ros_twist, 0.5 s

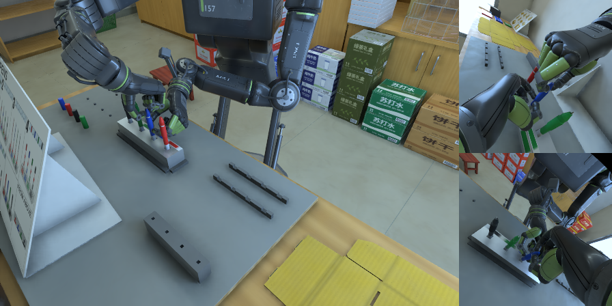R 463 -79 944, -1 0 -100, -94 33 1, 1, tips 18 35 106, 18 57 108, 6 45 63, -10 42 56, -22 42 51. L 468 -83 898, 78 -48 -39, -52 -85 0, 0, tips 18 -35 106, 18 -57 108, 7 -44 66, -10 -40 59, -21 -40 53. Base. Camera 981 314 1361, -71 -26 -66, -32 95 -3

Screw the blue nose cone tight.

right_twist: {linear: {x: 0.005, y: -0.002, z: -0.001}, angular: {x: 0.02, y: 0.05, z: 0.00}}
right_gripper: {position: 0.000}
right_thumb: {thumb_x: 0.001, thumb_y: 0.008, thumb_z: -0.004}
right_index: {index_x: 0.002, index_y: -0.008, index_z: -0.004}
right_middle: {middle_x: 0.000, middle_y: 0.000, middle_z: 0.000}
right_ring: {ring_x: 0.000, ring_y: 0.002, ring_z: -0.001}
right_little: {little_x: 0.000, little_y: 0.000, little_z: 0.000}
left_twist: {linear: {x: 0.003, y: -0.002, z: 0.000}, angular: {x: 0.00, y: 0.00, z: 0.00}}
left_gripper: {position: 0.000}
left_thumb: {thumb_x: 0.000, thumb_y: 0.000, thumb_z: 0.000}
left_index: {index_x: 0.000, index_y: 0.000, index_z: 0.000}
left_middle: {middle_x: 0.000, middle_y: 0.000, middle_z: -0.005}
left_ring: {ring_x: 0.000, ring_y: -0.001, ring_z: -0.002}
left_little: {little_x: 0.000, little_y: -0.001, little_z: -0.002}
cmd_vel: {linear: {x: 0.000, y: 0.000}, angular: {z: 0.000}}
